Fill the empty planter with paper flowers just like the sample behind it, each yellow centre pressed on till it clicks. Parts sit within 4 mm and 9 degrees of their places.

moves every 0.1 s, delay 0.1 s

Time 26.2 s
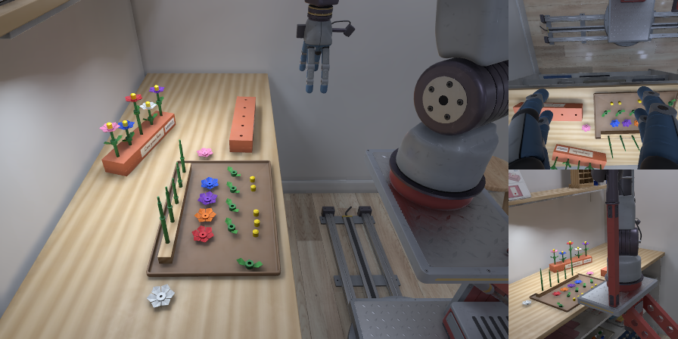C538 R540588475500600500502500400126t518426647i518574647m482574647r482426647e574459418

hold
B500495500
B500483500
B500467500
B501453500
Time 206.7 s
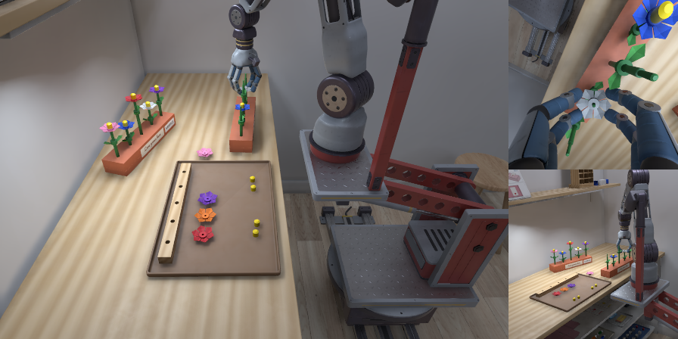C538 R492629547500600500415500447033t518477647i518526647m482525646r482475647e543501504

R500483499t500497500i500503500m500504500r500496500
R499475496500501500500t500493500i500505500m500505500r500495500
R496468488500505500500t500494500r500497500
R493465478501508501500i500501500m500502501
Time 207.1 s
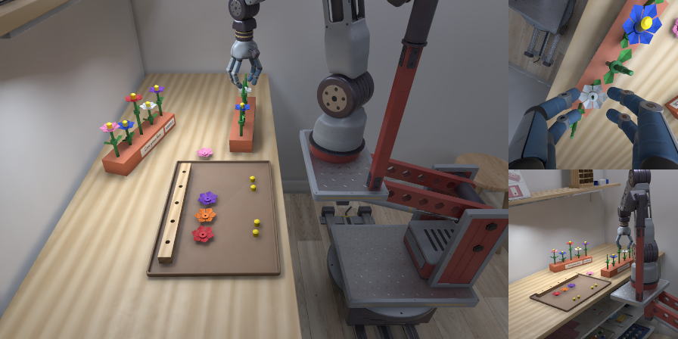C538 R491621546500600500415500448041t518472647i518529647m482529646r482471647e547500500

R493466468502512501500
R494470459502515501500
R496479453502516501500
R498487449502516501500
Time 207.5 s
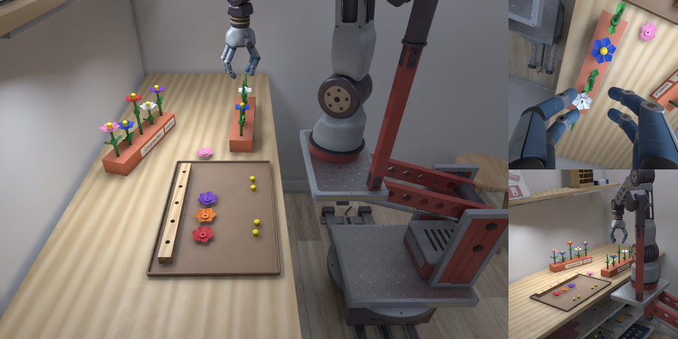C538 R488607531499600504406500465044t518470647i518530647m482530647r482470647e558497489

R501496448502516500500
R505503448501517500500
R507510448501517501500
R509514449502516501500
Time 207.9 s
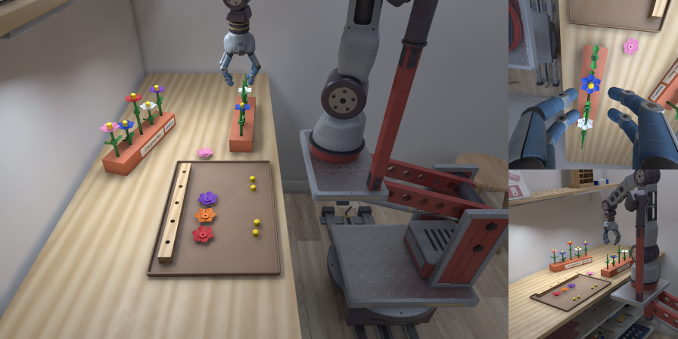C538 R490606509500600507401500489044t518470647i518530647m482530647r482470647e568496483

R510520451502516500500
R511523453502517500500
R511526454501517500500
R511528456501516500500
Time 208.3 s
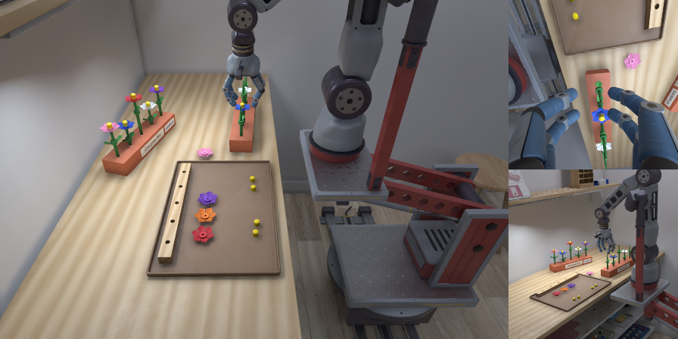C538 R494614488501599512401500514044t518470647i518530647m482530647r482470647e570496483

R511531457501516499500
R512533458502517499500
R511535460502517499500
R510536463501515499500
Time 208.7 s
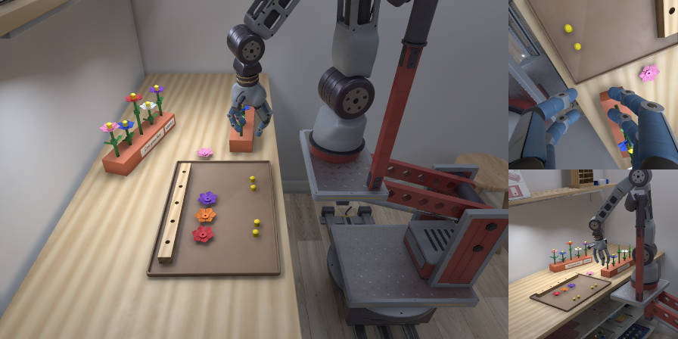C538 R499628470505599515407500537044t518470647i518530647m482530647r482470647e559497481

R508534468500512499500
R506531473500509500500
R504526480500505500500
R503521486499503500500
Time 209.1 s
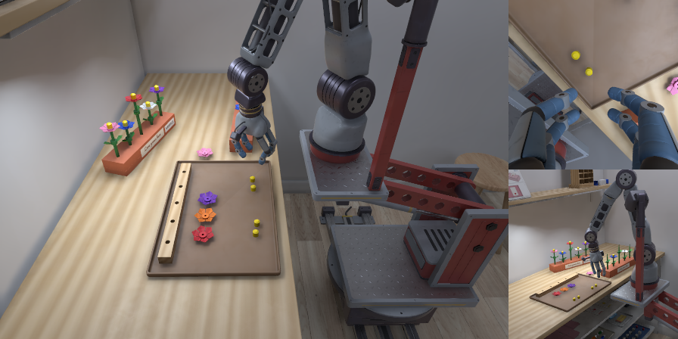C538 R503641457508598515414499552044t518470647i518530647m482530647r482470647e543500472

R502515492
R501510497
R500505500500500500500
hold
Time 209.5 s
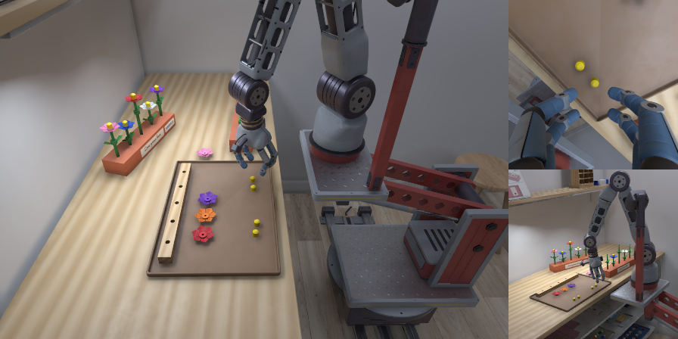C538 R503647454509599514415500553044t518470647i518530647m482530647r482470647e536502467

hold
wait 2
R499506500t500505500i500496500m500496500r500504500
R499513501500500499500t500506500i500495500m500494500r500505500
R499516502t500506500i500495500r500505500
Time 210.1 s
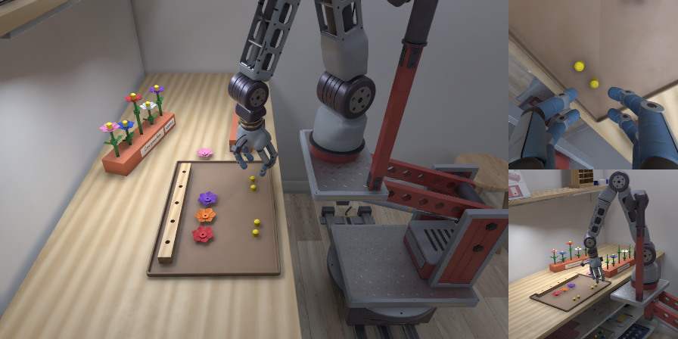C538 R503648454509599515415500553043t518471647i518529647m482530647r482471647e535503466

R499516501t500506500i500495500m500494500r500505500
R499513500i500495500m500495500r500505500
R500509500t500505498i500494498m500494498r500506498
Rt500501500i500499500m500498500r500501500
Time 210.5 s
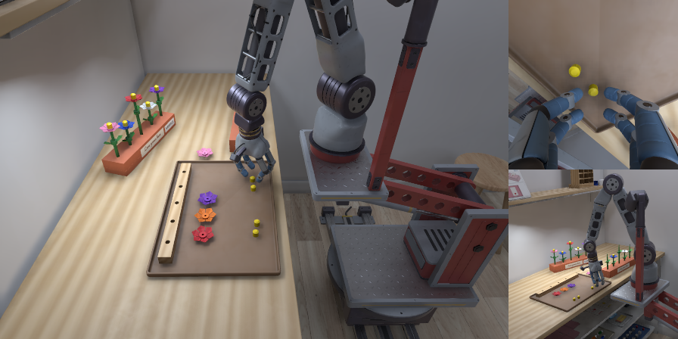C538 R503655454510598515415501553028t518478647i518523647m482523647r482477647e528506462

R500501500i500499500r500501500
hold
hold
Rt500503499m500497499r500501500
Rt500506499i500496500m500494499r500504500
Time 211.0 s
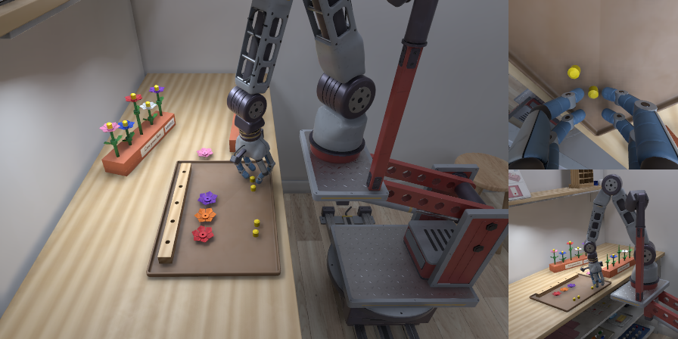C538 R503656455510598515415500553025t518479647i518520646m482521647r482480646e527506462

Rt500506500m500494500r500505500
Ri500496500
Rt500504500i500496500m500496500r500505500
Rt500505500i500496500m500495500r500505500
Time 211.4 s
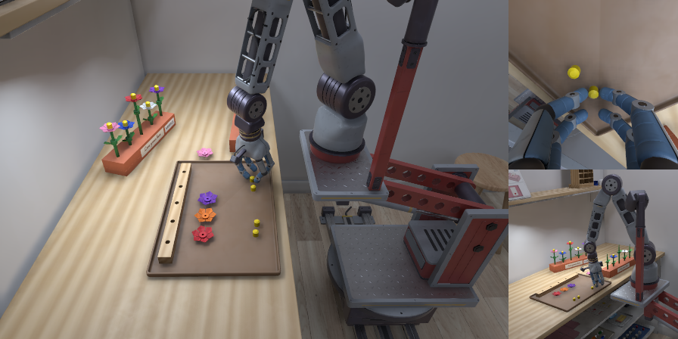C538 R503656455510598515415500553015t518486647i518517646m482515647r482484646e527506462

Rt500505500i500496500m500495500
Rt500499500i500501500m500495500r500505500
Rt500499499m500495500r500505500
Rm500495500r500505500
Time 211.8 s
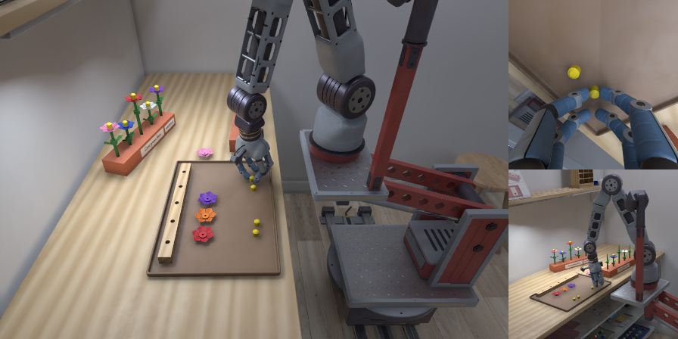C538 R503656454510598515415500553013t518487647i518516647m482509647r482489647e527506462

Rm500495500r500505500
Rt500501499i500498499m500498499r500501499
Rt500504499i500494498m500495497r500505498
hold
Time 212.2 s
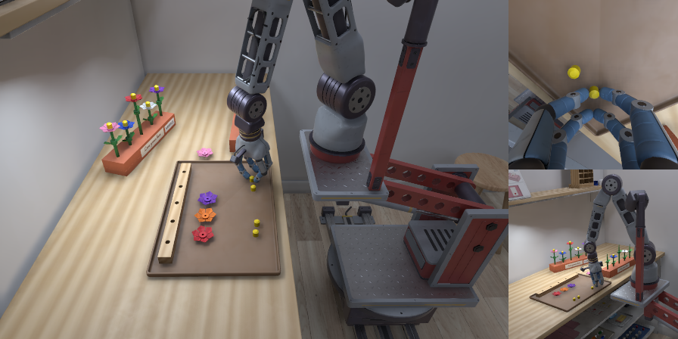C538 R503656455510598515415500553013t518487646i518516646m482506647r482492647e527506462

hold
hold
hold
R500496500
R500491501
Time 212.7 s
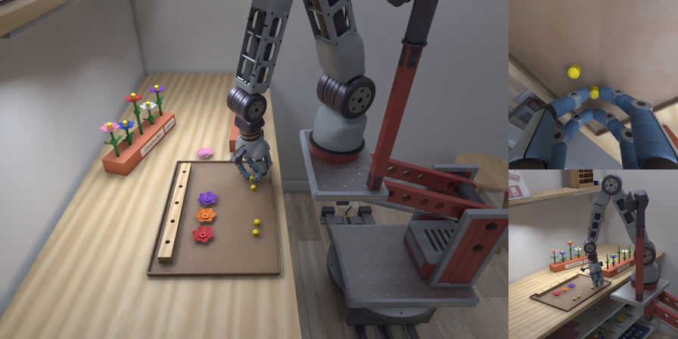C538 R503656455510598515415500553012t518488646i518515646m482506646r482493646e527506462

R500484503
R499478507500499500500
R498471516500498500500
R497467524500497500500
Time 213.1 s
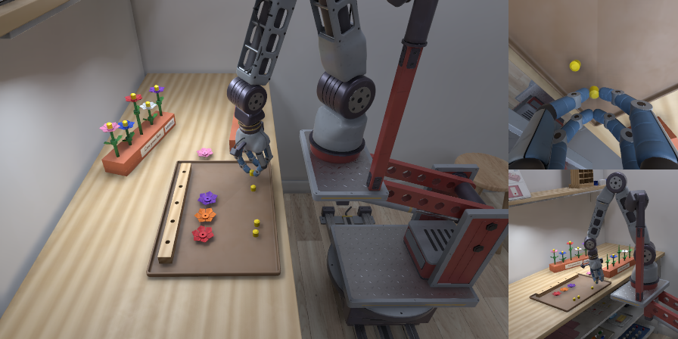C538 R503649456509598515415500553012t518488646i518515646m482506646r482493646e533503466

R497463532500495500500
R496462537501493500500
R496462539501492500500
R496463540501492500500
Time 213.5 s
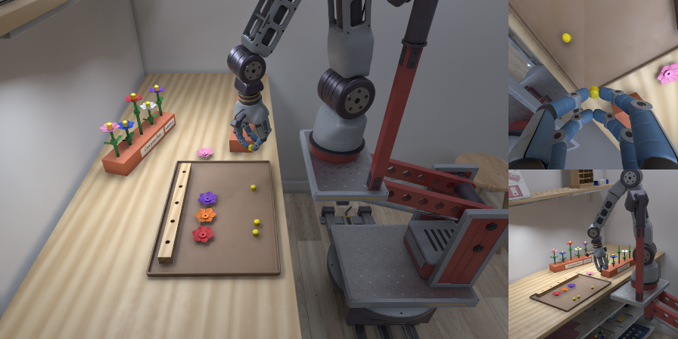C538 R501634469508599515411500547012t518488646i518515646m482506646r482493646e551498478

R496465542501492500500
R495467544501492500500
R495468546501492500500
R495470547501493499500
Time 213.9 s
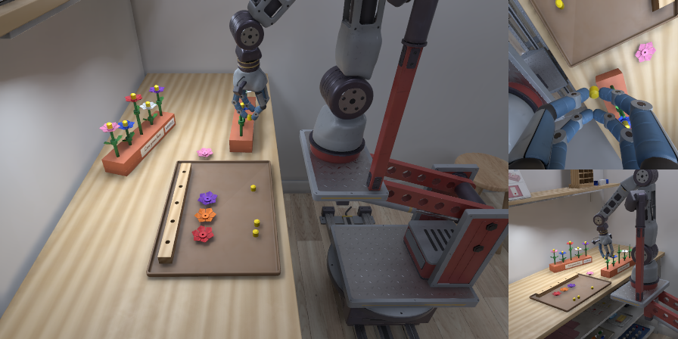C538 R499619487506599516407500536012t518488646i518515646m482506646r482493646e568496483

R495473548501493499500
R495476549501492500500
R495480551501492500500
R494485553501492500500
